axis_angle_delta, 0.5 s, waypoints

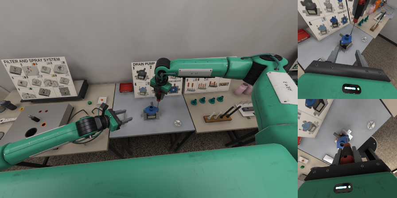R 538 -109 1102, 1 0 -100, -66 -75 -1, 33. L 438 90 1074, 48 -72 -50, -83 -56 1, 55. Base. Head -5 53. Camera 130 -6 1621, 60 -6 -80, -9 -100 0

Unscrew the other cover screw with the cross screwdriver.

right position: 0.0 -0.1 -0.6; rotation: -0.03 0.02 -1.00 0.4; gripper: 0.0
left position: 0.0 0.0 0.0
base: 0.0 0.0 0.0
head: -0.2 -0.1
